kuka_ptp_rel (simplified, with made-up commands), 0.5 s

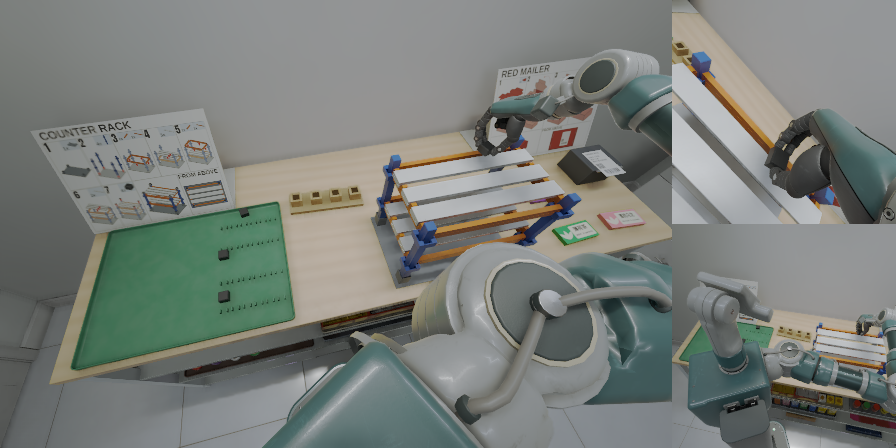R joints 93 129 -91 100 100 -57 -20, 235 -626 1162, 0 0 -100, 98 -22 0, 21, tips 15 28 124, 24 65 125, 6 65 125, -10 43 56, -22 41 51. Torso joints 859. Base. Head -41 57. Camera 102 -53 1568, 41 -35 -84, -66 -76 0

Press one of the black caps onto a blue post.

PTP_REL {A1 -1.01, A2 -6.78, A3 1.02, A4 -20.65, A5 0.71, A6 -0.06, A7 -1.37}
GRIP(6.1)
SET_thumb({thumb_x 0.0, thumb_y 3.0, thumb_z -1.5})
SET_index({index_x 0.0, index_y -1.0, index_z 0.0})
